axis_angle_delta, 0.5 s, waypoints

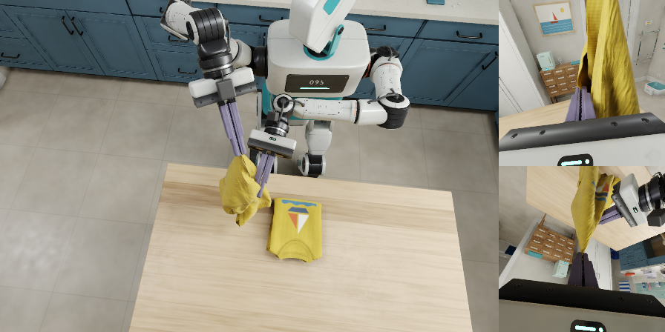R 513 -244 518, 65 24 -72, -36 93 -2, 2. L 551 -198 331, 94 -28 -21, -29 -96 0, 2. Base. Camera 831 -217 1155, -40 0 -92, -1 100 0

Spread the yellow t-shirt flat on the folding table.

right position: 0.0 0.0 0.0; rotation: 0.85 -0.32 -0.42 0.1; gripper: 0.0
left position: -0.2 -0.6 0.1; rotation: -0.37 -0.42 -0.83 0.1; gripper: 0.0
